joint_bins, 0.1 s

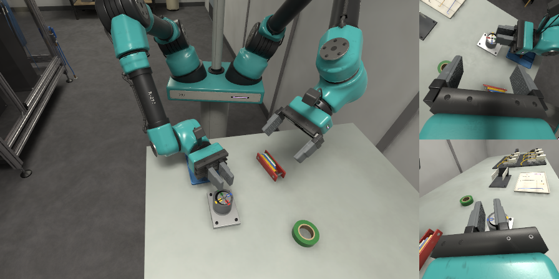R joints -5 56 93 144 52 0, 765 33 955, 82 57 -1, 57 -82 1, 20. L joints -4 33 88 37 35 96, 712 168 1047, 44 -63 -64, -82 -57 -1, 94. Camera 1094 2 1431, -70 -2 -71, -4 100 2

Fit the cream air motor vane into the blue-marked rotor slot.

127 116 132 123 105 136 150 128 128 128 128 128 128 255
